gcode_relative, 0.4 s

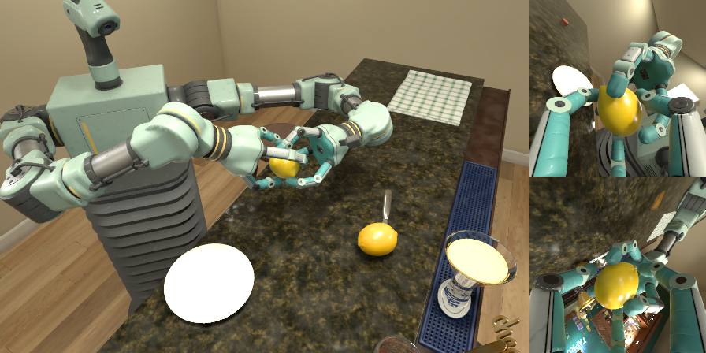R 398 357 1309, -16 81 -56, -24 52 82, 68, tips 0 -42 146, 37 22 147, -36 21 146. L 401 351 1304, 28 -96 -6, -8 -8 99, 53, tips 0 36 146, 30 -16 146, -29 -16 146. Camera 915 199 1741, -74 16 -65, 25 97 -4

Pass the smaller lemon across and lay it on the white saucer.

T1 G91 G1 X0.0 Y0.0 Z0.0 A0.0 B0.0 C0.0 S38.2
T1 M100 (thumb) 0.0 17.4 -5.4
T1 M100 (index) -21.0 -12.2 -8.6
T1 M100 (middle) 19.8 -11.8 -8.1
T2 G91 G1 X0.0 Y0.0 Z0.0 A0.0 B0.0 C0.0 S50.2
T2 M100 (thumb) 0.0 15.5 4.9
T2 M100 (index) 16.9 -12.7 7.4
T2 M100 (middle) -16.4 -11.6 6.1
